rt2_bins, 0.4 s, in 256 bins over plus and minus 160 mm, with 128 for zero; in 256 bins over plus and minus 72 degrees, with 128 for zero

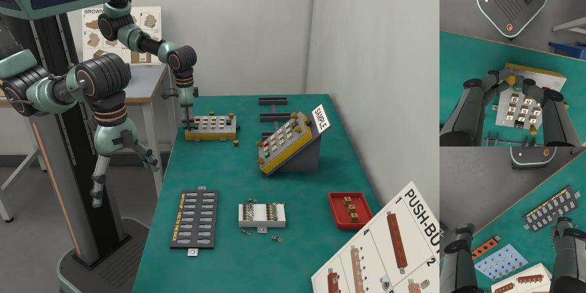R 476 -204 202, 0 0 -100, 0 100 0, 126, tips 0 -75 146, 12 74 147, -12 74 147. L 235 253 53, 1 0 -100, -68 73 -1, 8, tips 0 13 145, 12 -11 146, -12 -12 146. Base. Camera 1031 -570 679, -53 66 -54, 79 61 -4

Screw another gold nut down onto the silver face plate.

0 128 128 128 128 128 128 0 128 128 128 128 128 128 128 128 128 129 129 127 129 128 39 255 128 128 128 128 128 128 128 128 128 128 128 128
